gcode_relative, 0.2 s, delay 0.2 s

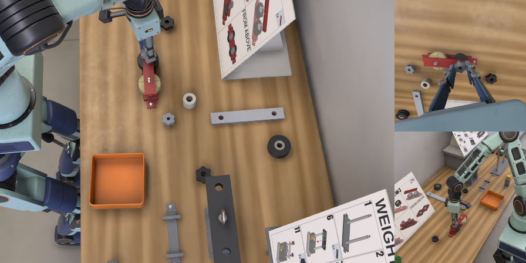R 375 140 75, 1 0 -100, -33 94 0, 29. Base. Camera 426 -569 1183, 5 39 -92, 100 -10 1

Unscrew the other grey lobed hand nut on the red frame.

G91 G1 X-0.8 Y0.0 Z-3.9 A0.0 B0.0 C0.4 S19.1
